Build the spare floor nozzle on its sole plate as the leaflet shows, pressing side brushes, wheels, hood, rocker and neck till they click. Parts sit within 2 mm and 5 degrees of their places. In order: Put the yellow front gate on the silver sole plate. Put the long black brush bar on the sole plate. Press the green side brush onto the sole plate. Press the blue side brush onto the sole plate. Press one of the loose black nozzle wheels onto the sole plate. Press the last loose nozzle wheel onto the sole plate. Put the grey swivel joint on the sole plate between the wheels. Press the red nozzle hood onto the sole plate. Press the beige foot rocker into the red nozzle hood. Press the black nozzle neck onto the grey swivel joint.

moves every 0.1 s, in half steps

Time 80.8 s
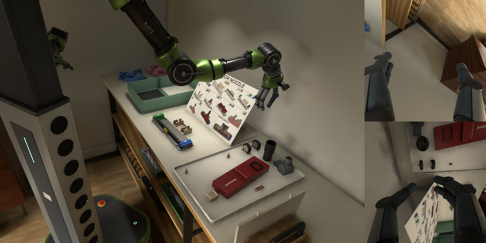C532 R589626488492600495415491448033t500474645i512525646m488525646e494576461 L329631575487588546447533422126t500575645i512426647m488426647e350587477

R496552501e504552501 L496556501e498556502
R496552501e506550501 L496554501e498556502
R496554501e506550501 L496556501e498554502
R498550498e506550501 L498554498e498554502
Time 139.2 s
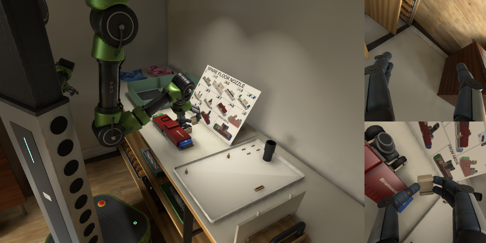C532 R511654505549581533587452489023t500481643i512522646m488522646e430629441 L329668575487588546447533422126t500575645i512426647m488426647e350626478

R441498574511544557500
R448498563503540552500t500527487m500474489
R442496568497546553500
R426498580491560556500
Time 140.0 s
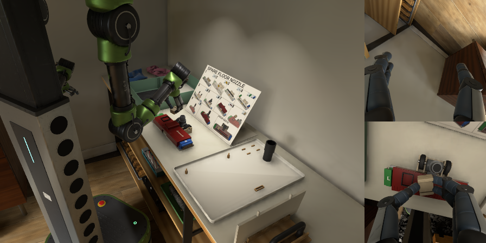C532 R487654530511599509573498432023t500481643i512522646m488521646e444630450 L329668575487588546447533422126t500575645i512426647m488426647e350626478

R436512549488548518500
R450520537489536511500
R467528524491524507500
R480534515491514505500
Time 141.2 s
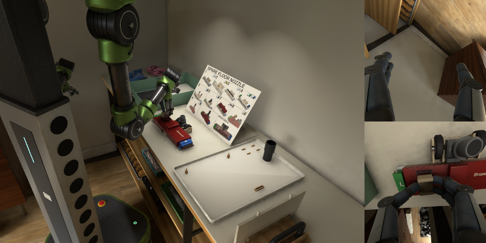C532 R477665538501600497552497415023t500481643i512521646m488521646e444630451 L329668575487588546447533422126t500575645i512426647m488426647e350626477

hold
R496504501498500498500
R496510503497500496500
R496516503
R498518500
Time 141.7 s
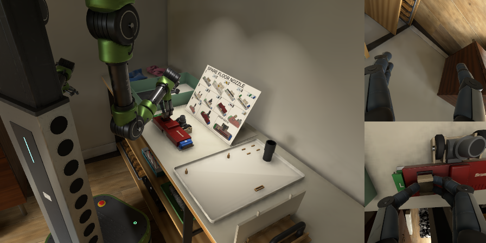C532 R477667539503600496552495415023t500481643i512521646m488521646e444630452 L329668575487588546447533422126t500575645i512426647m488426647e350626478

R498524498
R498528498500500500500
R498532498
R498532500
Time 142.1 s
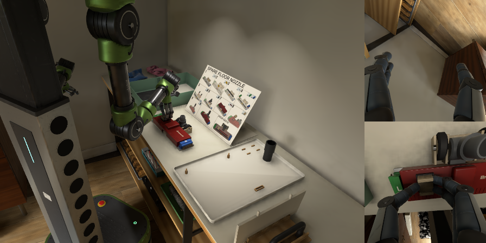C532 R477671538503600496552495415023t500481643i512521645m488521646e444630451 L329668575487588546447533422126t500575645i512426647m488426647e350626478

R498528500
R498524500t500528486i500476491m500475491
R498516500
R498506500
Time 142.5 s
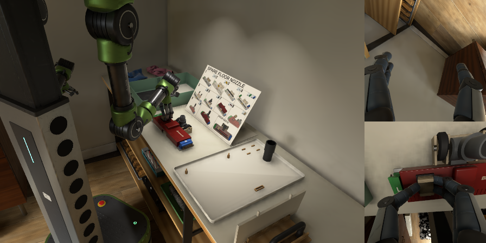C532 R477671539503600496552495415023t500482643i512522645m488522645e444630451 L329668575487588546447534422126t500575645i512426647m488426647e350626478

R498498498
R498492498
R498488498
R498488500
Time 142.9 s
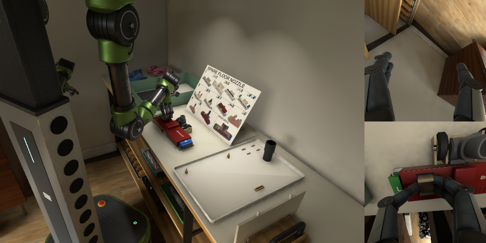C532 R477671538503600495552494415023t500481643i512522646m488522646e444630451 L329668575487588546447533422126t500575645i512426647m488426647e350626478

R498488500
hold
hold
hold
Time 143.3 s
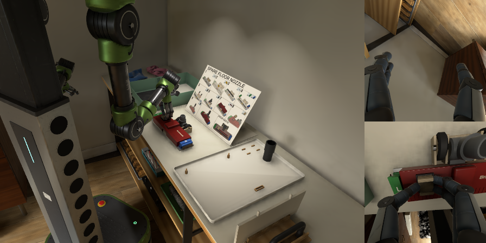C532 R477670538503600495552495415023t500481643i512522646m488522646e444630451 L329668575487588546447533422126t500575645i512426647m488426647e350626478

R496502501t500521490i500481493m500481493
R496506501t500508497i500493498m500493498
Rt500499500i500501500m500501500
R498498498t500498500i500502500m500502500
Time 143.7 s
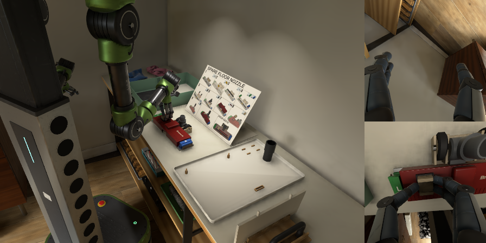C532 R477671539503600496552495415027t500479643i512523646m488523646e444630451 L329668575487588546447533422126t500575645i512426647m488426647e350626478

R498488498t500498500i500503500m500503500
R500480498t500497500i500504500m500504500
R505462495500502500500t500486501i500512500m500512500
R515444488500504500500t500485501i500512500m500513500
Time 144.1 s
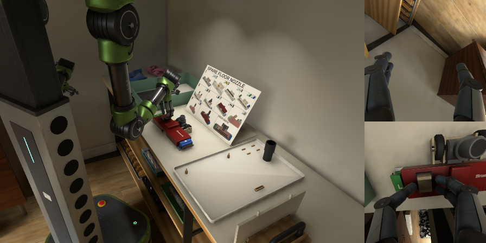C532 R477667538503600496552495415043t500470644i512531646m488531646e444630451 L329668575487588546447533422126t500575645i512426647m488426647e350626477

R533424477500508500500t500488501
R554414467500510500500t500494501
R578418451500516500500t500497501i500502501
R599432441500520500500
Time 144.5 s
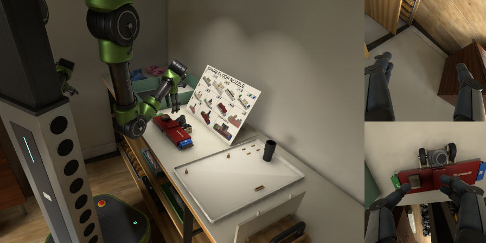C532 R487654533502600496546496411059t500461645i512537646m488538646e446630454 L329668575487588546447533422126t500575645i512426647m488426647e350626478

R620454428500524500500
R633472420500526500500
R640486415500528500500
R644494413500530500500
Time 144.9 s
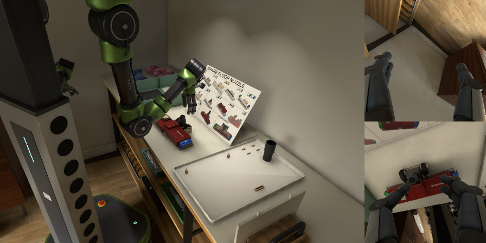C532 R509649520501600497532497405060t500461646i512538647m488538646e452629456 L329668575487588546447533422126t500575645i512426647m488426647e350626478

R646498412500530500500
R646500412500530498500
R646500414500530498500
R646500412500530498500
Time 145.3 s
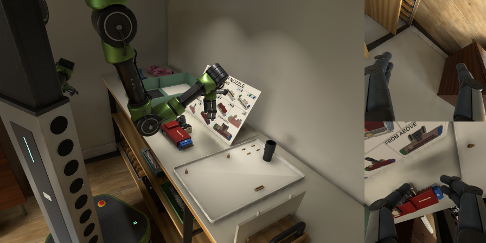C532 R533649506500600498516498401060t500461646i512538647m488538646e462628458 L329668575487588546447533422126t500575645i512426647m488426647e350626478

R646500412500530498500
R646500412500528498500
R646498414502528498500
R646498414502530498500
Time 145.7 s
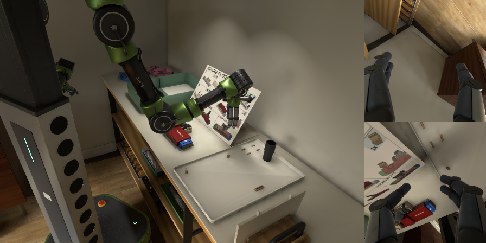C532 R558649492499600499500499400060t500461646i512538647m488538646e476624457 L329668575487588546447533422126t500575645i512426647m488426647e350626478

R644498415502530498500
R640498415500530498500
R631498420500526498500
R620498428500524498500
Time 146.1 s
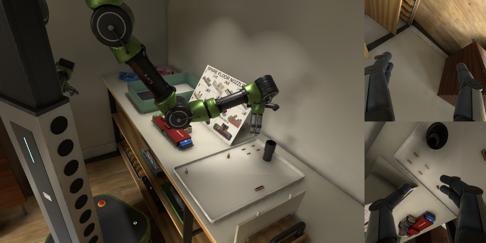C532 R581649478499600499483499401060t500461646i512538647m488538646e493616454 L329668575487588546447533422126t500575645i512426647m488426647e350626478

R603500438501520496500
R586502448501518496500
R564506461499514496500
R547508472500510498500
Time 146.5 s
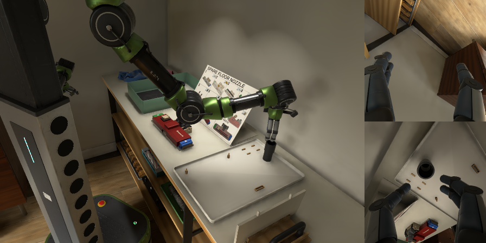C532 R595650470500600500474500403060t500461646i512538647m488538646e504608451 L329668575487588546447533422126t500575645i512426647m488426647e350626478

R528510484500506498500
R515510490
R503508496
R498506498
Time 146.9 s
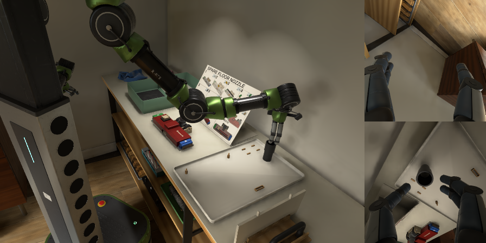C532 R598651468500600500472500404060t500461646i512538647m488538646e506606450 L329668575487588546447533422126t500575645i512426647m488426647e350626478

hold
hold
hold
hold
R496518501500502500500
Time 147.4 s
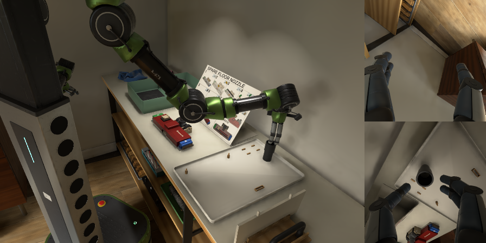C532 R598652468501600500472500404060t500461646i512538647m488538646e506606450 L329668575487588546447533422126t500575645i512426647m488426647e350626478

R496538503
R496552503
R496552501
R496546501500500500500
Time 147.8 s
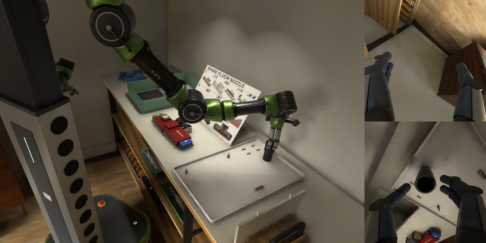C532 R597660469500600500471500404060t500461646i512538647m488538646e505607450 L329668575487588546447533422126t500575645i512426647m488426647e350626478

R496536499
R498522500
hold
hold
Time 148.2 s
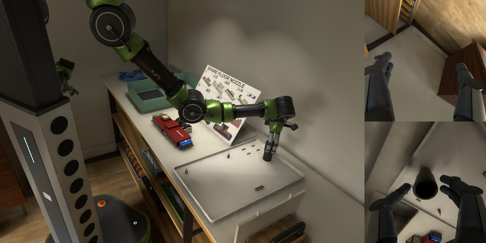C532 R597664469500600500471500404060t500461646i512538647m488538646e505607450 L329668575487588546447533422126t500575645i512426647m488426647e350626478

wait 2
Rt500508500i500491500m500492501
R498498498t500512500i500488500m500488501
Rt500512500i500488500m500488500
Rt500505499i500496499m500496499
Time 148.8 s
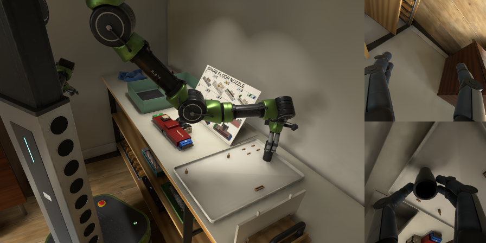C532 R598664469500600500471500404040t500471646i512528647m488528647e505607450 L329668575487588546447533422126t500575645i512426647m488426647e350626478

Rt500514496i500488497m500489497
R496498499t500524490i500480493m500482494
R496494499t500527489i500477492m500480493
R496486499t500521493i500481494m500484495
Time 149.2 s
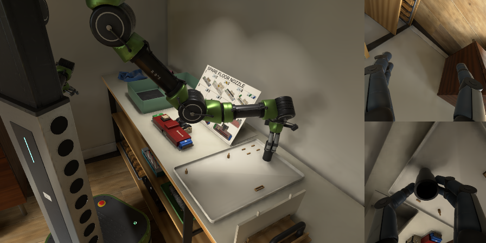C532 R597664469500600500471500404035t500475644i512527646m488526646e505607450 L329668575487588546447533422126t500575645i512426647m488426647e350626478

R492468501t500516495i500483495m500486496
R482448504t500516496
R465424511500498500500
R444404517500496500500
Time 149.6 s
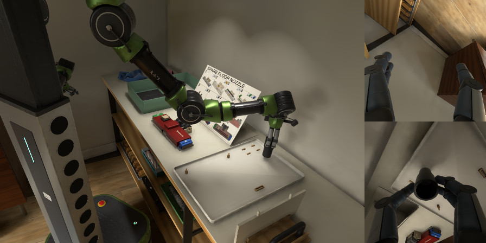C532 R596658469500600500471500404035t500474645i512527646m488526646e504608451 L329668575487588546447533422126t500575645i512426647m488426647e350626478

R417396527500492500500
R392402538500490500500t500519493i500482495m500485496
R370420551500488502500t500521492i500480494m500484495
R352442560500488502500t500522492m500483495
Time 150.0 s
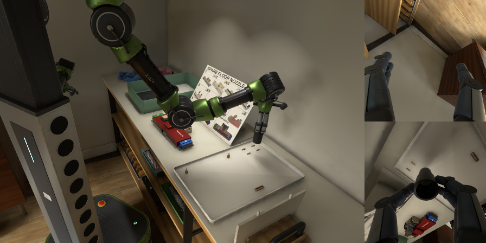C532 R580642475501600500476500403035t500474644i512527646m488526646e494615453 L329668575487588546447533422126t500575645i512426647m488426647e350626478

R344464569500486502500
R340482575500486502500t500521493
R341492581500486502500
R344498585500486502500
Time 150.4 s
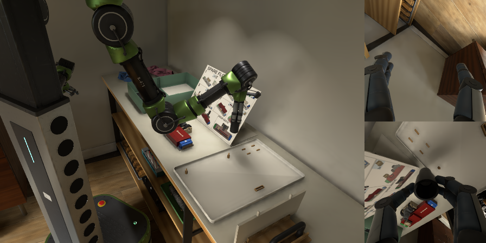C532 R555637487501600500483500401035t500474644i512527646m488526646e477623456 L329668575487588546447533422126t500575645i512426647m488426647e350626478

R348500590500486502500
R351500594500486502500
R354500600500486502500
R356500603500486502500
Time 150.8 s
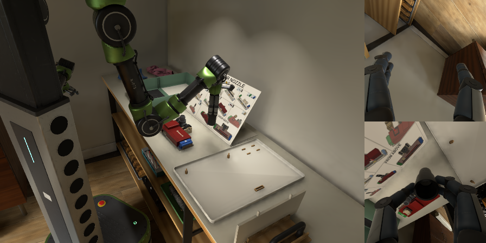C532 R531637502501600499491500400035t500474644i512527646m488526646e462628457 L329668575487588546447533422126t500575645i512426647m488426647e350626478

R366500604502486502500
R378500601502486502500
R395500590502488502500
R410500580500490502500
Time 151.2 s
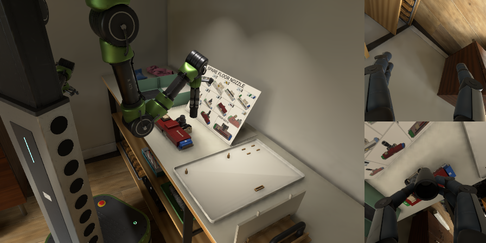C532 R511637519501600500499500400035t500474644i512527646m488526646e453629457 L329668575487588546447533422126t500575645i512426647m488426647e350626478

R428500566
R444504550500494500500
R462506535502496500500
R476510519t500515496i500485496m500488497
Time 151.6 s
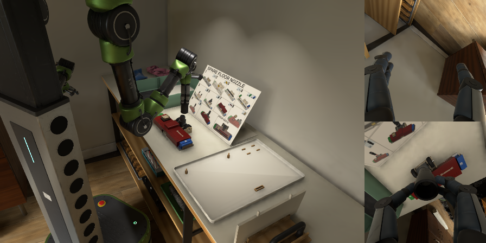C532 R501638528501600499502499400035t500474644i512527646m488526646e452629458 L329668575487588546447533422126t500575645i512426647m488426647e350626478

R487514510t500514496m500489497
R494514503
R498514500
R498512498
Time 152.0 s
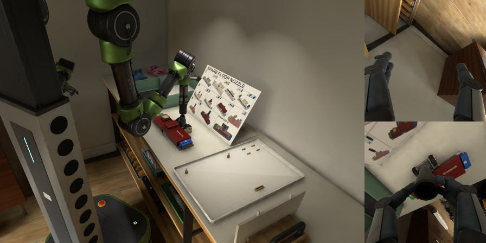C532 R500640530500600500503500400035t500474645i512527646m488526646e450629457 L329668575487588546447533422126t500575645i512426647m488426647e350626477

hold
hold
hold
hold
R496504501498500500500
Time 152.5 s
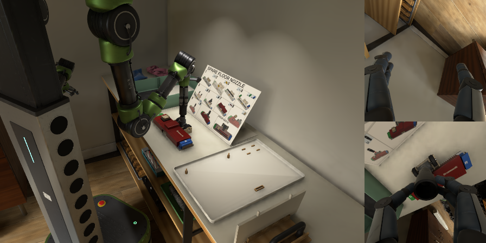C532 R500642530500600500503500400035t500474645i512527646m488526646e450629457 L329668575487588546447533422126t500575645i512426647m488426647e350626478

R496510503496498501500
R496514503
R496516503
R496518501
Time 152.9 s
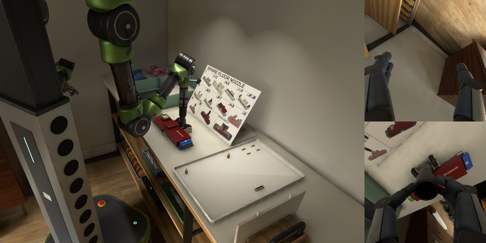C532 R500644530500600498504498400035t500474645i512527646m488526646e450629457 L329668575487588546447533422126t500575645i512426647m488426647e350626478

R496524499
R498528498
R498530498
R498530500
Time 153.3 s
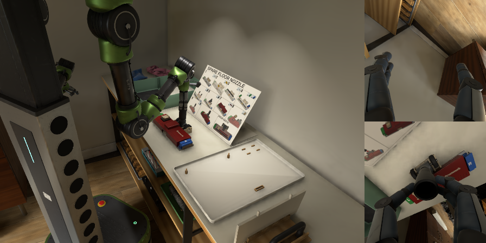C532 R500649530500600498504498400035t500474645i512527646m488526646e448630455 L329668575487588546447533422126t500575645i512426647m488426647e350626478

R498530500
R496530501
R496528499
R496528499t500517495i500483495m500487497
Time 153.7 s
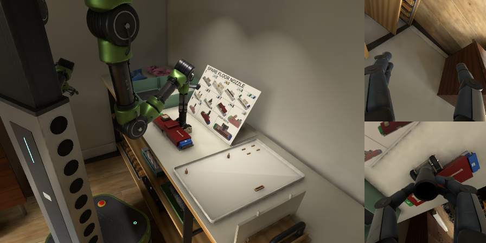C532 R500652530500600499504499400035t500474645i512527646m488526646e447630454 L329668575487588546447533422126t500575645i512426647m488426647e350626478

R498524498t500521493i500482495m500484496
R498514498t500525491i500479494m500481495
R498504498t500525490i500478494m500480494
R498496498t500525490
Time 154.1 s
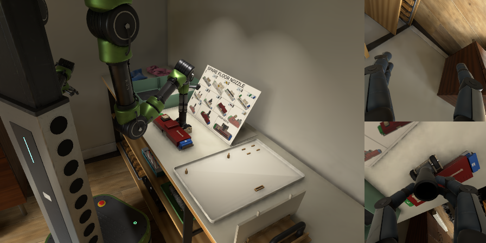C532 R500652530500600498504498400034t500475644i512527646m488526645e447630454 L329668575487588546447533422126t500575645i512426647m488426647e350626478

R498488498
R498484498
R498484498t500523492i500479494m500481495
R498486498t500518494i500482495m500485496
